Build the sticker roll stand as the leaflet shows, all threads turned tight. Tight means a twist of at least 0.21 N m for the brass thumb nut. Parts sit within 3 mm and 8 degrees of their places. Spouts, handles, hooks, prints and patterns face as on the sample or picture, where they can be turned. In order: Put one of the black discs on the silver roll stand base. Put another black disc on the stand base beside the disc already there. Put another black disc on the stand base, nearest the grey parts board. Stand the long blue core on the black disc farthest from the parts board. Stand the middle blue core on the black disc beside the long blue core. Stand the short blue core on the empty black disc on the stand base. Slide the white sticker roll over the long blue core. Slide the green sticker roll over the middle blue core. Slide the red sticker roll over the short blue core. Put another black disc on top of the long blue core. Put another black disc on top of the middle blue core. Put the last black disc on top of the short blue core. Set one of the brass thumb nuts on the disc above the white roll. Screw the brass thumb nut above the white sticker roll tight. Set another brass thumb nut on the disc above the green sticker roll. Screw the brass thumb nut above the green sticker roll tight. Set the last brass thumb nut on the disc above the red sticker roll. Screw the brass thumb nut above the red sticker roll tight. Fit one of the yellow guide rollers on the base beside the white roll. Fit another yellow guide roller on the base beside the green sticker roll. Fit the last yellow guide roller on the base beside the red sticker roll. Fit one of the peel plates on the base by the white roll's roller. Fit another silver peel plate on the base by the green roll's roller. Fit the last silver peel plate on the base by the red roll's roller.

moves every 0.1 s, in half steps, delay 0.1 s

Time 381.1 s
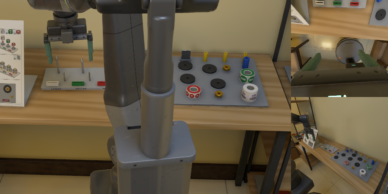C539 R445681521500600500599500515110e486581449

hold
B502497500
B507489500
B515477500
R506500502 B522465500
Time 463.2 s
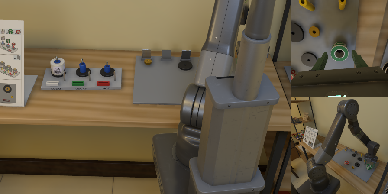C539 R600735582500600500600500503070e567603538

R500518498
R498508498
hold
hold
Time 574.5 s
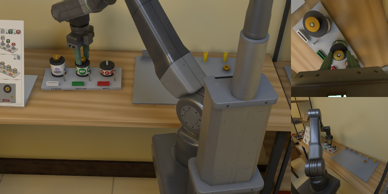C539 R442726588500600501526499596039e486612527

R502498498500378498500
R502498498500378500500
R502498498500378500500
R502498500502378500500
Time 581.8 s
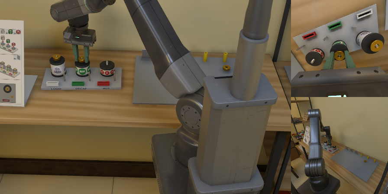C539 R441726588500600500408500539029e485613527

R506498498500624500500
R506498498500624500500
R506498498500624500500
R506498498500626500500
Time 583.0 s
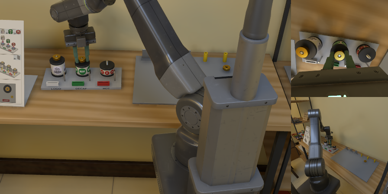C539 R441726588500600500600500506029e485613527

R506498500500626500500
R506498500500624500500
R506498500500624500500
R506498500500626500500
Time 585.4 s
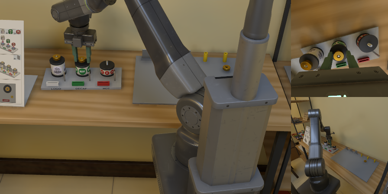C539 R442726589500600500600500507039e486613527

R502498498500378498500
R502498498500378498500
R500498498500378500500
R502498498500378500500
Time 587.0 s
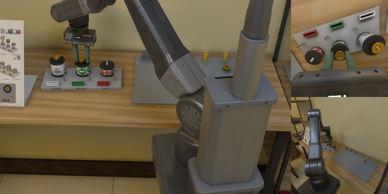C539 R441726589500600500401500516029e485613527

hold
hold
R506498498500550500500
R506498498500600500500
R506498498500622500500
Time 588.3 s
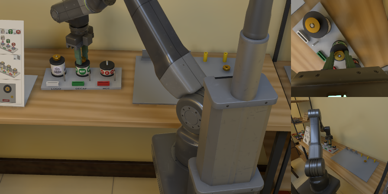C539 R442727588500600501566499575029e485613527

R506498500500626502500
R506498500500624502500
R506498500500624500500
R506498500500626500500
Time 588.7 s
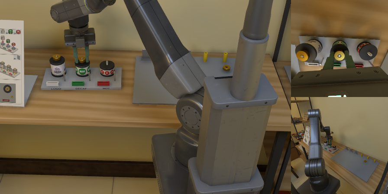C539 R441727588500600501600500495029e485613527

R506498500500626500500
R506498500500624500500
R506498500500624502500
R508498500500626502500
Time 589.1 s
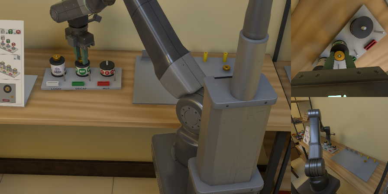C539 R441727588500600500558500419029e485613527

R508498500500626500500
R506498500500624498500
R506498500500616498511
R506498500500576500500
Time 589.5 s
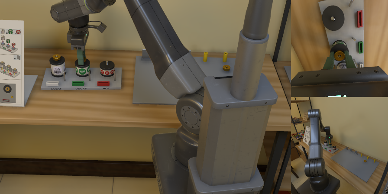C539 R441727588500600501475500403028e485613527

hold
hold
R502498498500494500500
R500498496500452498500
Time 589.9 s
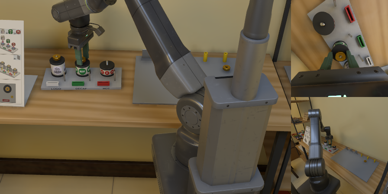C539 R442727589500600500464500407039e486613527

R502498498500406498500
R502498498500382500500
R502498498500378500500
R502498498500378500500
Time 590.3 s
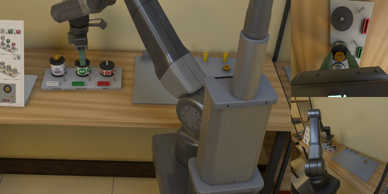C539 R442727588500600500540500408039e485613527

R502498498500378500500
R502498500500378500500
R502498498500378500500
R502498498500378500500
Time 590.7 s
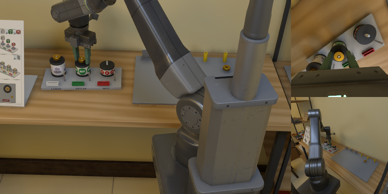C539 R442727588500600500596500473039e485613527

R502498498500376500500
R502498498502376500500
R502498498502378500500
R502496498500378498500
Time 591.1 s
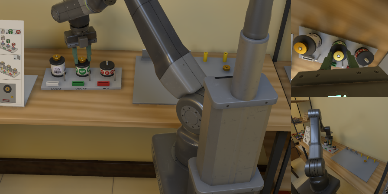C539 R442727588500600501581500559039e485612527

R502498500500378498500
R502498500500378500500
R502498498500378500500
R502498498500378500500
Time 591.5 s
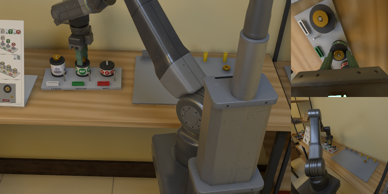C539 R442727589500600500504500600039e485613527

R502498498500378500500
R502498498502378500500
R502498498502378500500
R502498498500376500500
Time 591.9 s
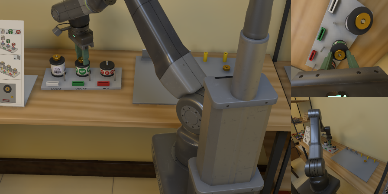C539 R442727588500600501425499566039e485613527

R502498500500386498460
R502498498500428500500
R500498498500472500500
hold
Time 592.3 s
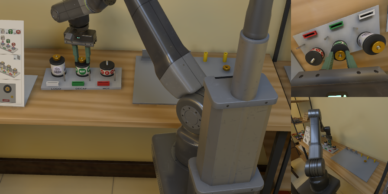C539 R441727589500600500401500516029e485613527

hold
hold
R506498498500510500500
R506498498500550500500
R506498498500596500500
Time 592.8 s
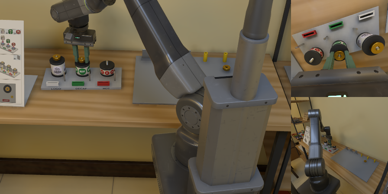C539 R441727589500600500403500522029e485613527

R506498498500620500500
R506498498500624500500
R504498498500624500500
R504498498500626500500
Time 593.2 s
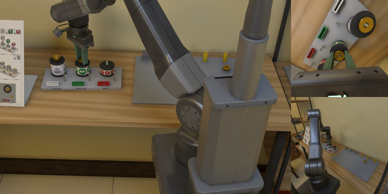C539 R442727588500600500451500587029e485613527

R504498498500626500500
R506498498500626502500
R506498500500624502500
R506498500500624500500
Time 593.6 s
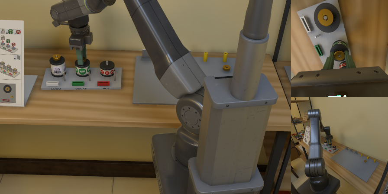C539 R442727588500600501538500592029e485613527

R506498500500626500500
R504498500500626500500
R506498500500626500500
R506498500500624502500
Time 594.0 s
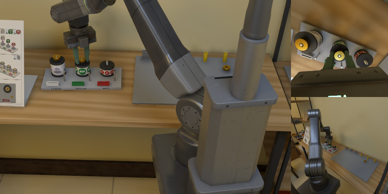C539 R441727588500600501596500528029e485613527

R506498500500624502500
R506498500500626502500
R506498500500626500500
R506498500500626500500
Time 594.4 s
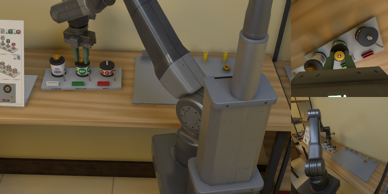C539 R441727588500600501582500442029e485613527

R508498500500626500500
R508498500500626502500
R508498500500624500500
R508498500500616500510
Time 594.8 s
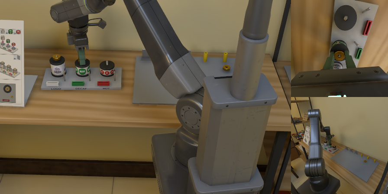C539 R441727588499600500506500400029e485613527

R508498498500576498500
hold
R508498498500508498500
hold
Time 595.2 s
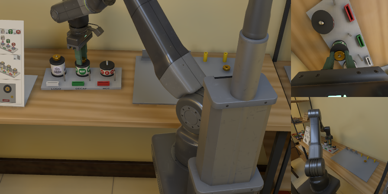C539 R441727588500600501463500407029e485613527

hold
hold
hold
R500498498500500500500
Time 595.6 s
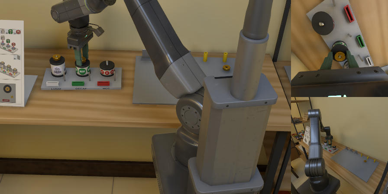C539 R442727589500600501462501408039e485613527

R500498498
hold
hold
R502498500500456500500
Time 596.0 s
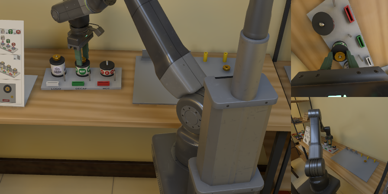C539 R442727588500600500462500407039e485613527

R502498500500412500500
R502498498500392500500
R502498498500390500500
R502498498500390500500
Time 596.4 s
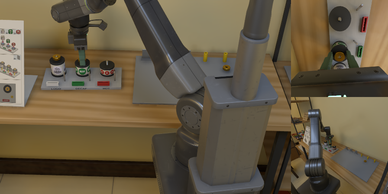C539 R442727588500600500532500405039e485613527

R502498498500390500500
R502498498500390500500
R500498498502390500500
R502498498502390500500
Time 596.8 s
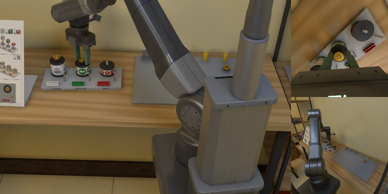C539 R442727588500600501591500458039e485613527

R502498498500390500500
R502498500500392498500
R502498500500392498500
R502498498500390500500
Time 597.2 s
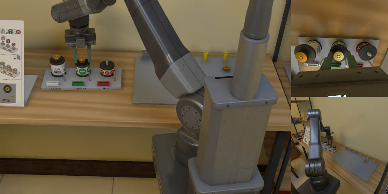C539 R442727589500600501594499535039e485613527

R502498498500398500461
R502498498500436500500
R502498498500476500500
hold
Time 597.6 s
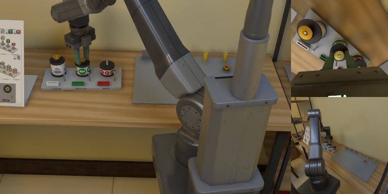C539 R442727588500600500566500575029e485613527

R504498500500508500500
R504498500500546500500
R504498500500586500500
R504498500500608500500
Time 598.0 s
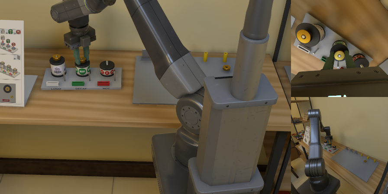C539 R442727588500600500585500552029e485613527

R504498500500614500500
R506498500500614500500
R506498502500614500500
R506498502500614500500
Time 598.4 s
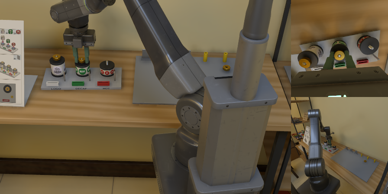C539 R441727588500600500597500474029e485613527

R506498500500612500500
R506498500502602500500
R508498500502590500500
R508498500500584500500
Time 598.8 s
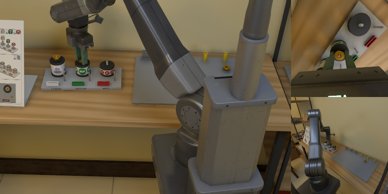C539 R441727588500600501555501417030e485613527

R506498498500584500500
R504498498500584500500
R500498498500584500500
R500498500500586500500
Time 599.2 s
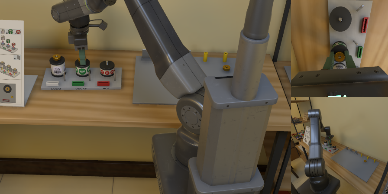C539 R442727588500600500499500400030e485613528

R500498500502578502500
R502498500502550502500
hold
hold
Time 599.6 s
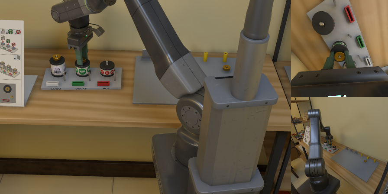C539 R442727588500600500463500407029e485613527

hold
R502498500500502500517
hold
hold
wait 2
